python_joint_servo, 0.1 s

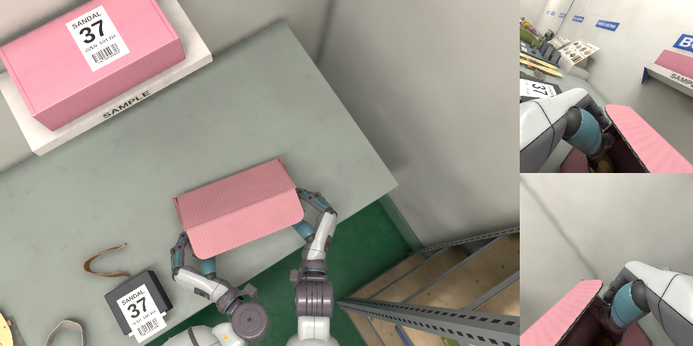R joints -6 2 33 110 4 -21 76, 538 -560 111, 94 9 -33, 14 -98 13, 0, tips 23 46 153, 29 66 156, 6 61 153. L joints 42 -8 -87 78 -43 -103 166, 576 -289 111, 89 -30 -35, -37 -92 -12, 0, tips 24 -47 153, 29 -67 155, 6 -61 153. Torso joints 569. Base. Camera 392 -375 1245, 21 -12 -97, -49 -87 0
right.servo_j([-0.102, 0.027, 0.568, 1.916, 0.073, -0.362, 1.321])
right.gripper.move(0.000)
right.move_thumb(0.023, 0.046, 0.153)
right.move_index(0.029, 0.066, 0.156)
right.move_middle(0.006, 0.061, 0.153)
left.servo_j([0.729, -0.132, -1.519, 1.366, -0.743, -1.800, 2.901])
left.gripper.move(0.000)
left.move_thumb(0.024, -0.047, 0.153)
left.move_index(0.029, -0.067, 0.155)
left.move_middle(0.006, -0.061, 0.153)
torso.move(0.569)
base.move(0.000, 0.000, 0.000)

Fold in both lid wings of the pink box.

right.servo_j([-0.110, 0.049, 0.552, 1.916, 0.088, -0.371, 1.320])
right.gripper.move(0.001)
right.move_thumb(0.024, 0.046, 0.153)
right.move_index(0.030, 0.066, 0.156)
right.move_middle(0.006, 0.061, 0.152)
left.servo_j([0.732, -0.132, -1.523, 1.368, -0.734, -1.786, 2.890])
left.move_thumb(0.022, -0.081, 0.137)
left.move_index(0.029, -0.038, 0.141)
left.move_middle(0.007, -0.056, 0.151)
